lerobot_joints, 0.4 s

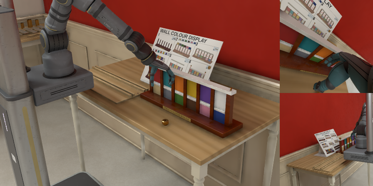R joints 95 32 37 110 11 13 -47, 327 -384 925, -1 1 -100, 86 -50 -1, 60, tips 13 3 105, 20 76 105, 5 75 105. Torso joints 579. Base. Camera -530 -1346 1461, 56 72 -41, 78 -63 -5
{"j1.pos": 95.3, "j2.pos": 31.9, "j3.pos": 37.0, "j4.pos": 110.4, "j5.pos": 11.1, "j6.pos": 13.4, "j7.pos": -47.5, "grip.pos": 75, "thumb_x.pos": 12.7, "thumb_y.pos": 2.7, "thumb_z.pos": 104.6, "index_x.pos": 19.9, "index_y.pos": 75.7, "index_z.pos": 105.5, "middle_x.pos": 5.3, "middle_y.pos": 75.4, "middle_z.pos": 105.3, "t1.pos": 578.6, "forward.pos": 0.0, "left.pos": 0.0, "turn_left.pos": 0.0}

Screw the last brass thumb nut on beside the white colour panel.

{"j1.pos": 104.0, "j2.pos": 58.4, "j3.pos": 45.8, "j4.pos": 82.8, "j5.pos": -1.3, "j6.pos": 43.1, "j7.pos": -81.5, "grip.pos": 75, "thumb_x.pos": 11.9, "thumb_y.pos": 2.2, "thumb_z.pos": 104.7, "index_x.pos": 19.9, "index_y.pos": 75.9, "index_z.pos": 105.5, "middle_x.pos": 5.3, "middle_y.pos": 76.2, "middle_z.pos": 105.3, "t1.pos": 578.7, "forward.pos": 0.0, "left.pos": 0.0, "turn_left.pos": 0.0}
